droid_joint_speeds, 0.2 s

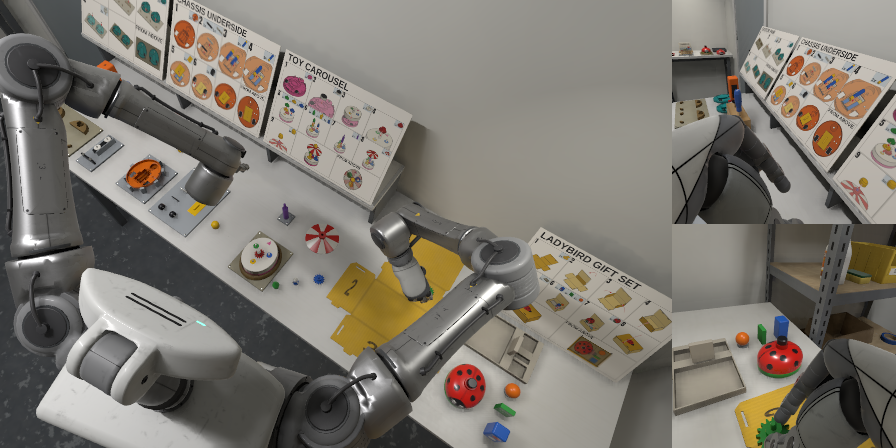R joints 84 54 -113 93 -92 94 34, 506 -378 954, 23 -41 -88, -87 -50 0, 4, tips 16 36 134, 17 63 136, 7 48 72, -11 45 64. L joints 119 53 -121 124 -125 74 1, 603 199 1142, 55 -26 -79, -43 -90 -1, 16, tips 15 -28 134, 16 -73 136, 7 -47 80, -11 -44 71. Torso joints 824. Base. Camera 54 -218 2015, 46 12 -88, 33 -94 4

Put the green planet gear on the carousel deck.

[0.02, -0.02, 0.01, 0.03, 0.02, 0.03, 0.05, 1.00, 0.000, 0.000, 0.000, 0.000, 0.000, 0.000, 0.000, 0.000, 0.000, 0.000, 0.000, 0.000, 0.00, 0.06, -0.02, 0.04, -0.04, -0.02, 0.01, 0.84, 0.000, 0.000, 0.000, 0.000, 0.000, 0.000, 0.000, 0.000, 0.000, 0.000, 0.000, 0.000, 0.000, -0.016, 0.092, -0.09]
